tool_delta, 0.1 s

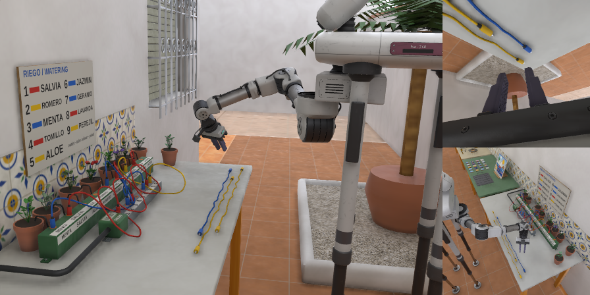R 10 449 1869, 37 81 46, -78 1 63, 26. Base. Camera 592, 1 23 97, 100 -2 0

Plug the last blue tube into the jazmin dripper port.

R488504539489493486500
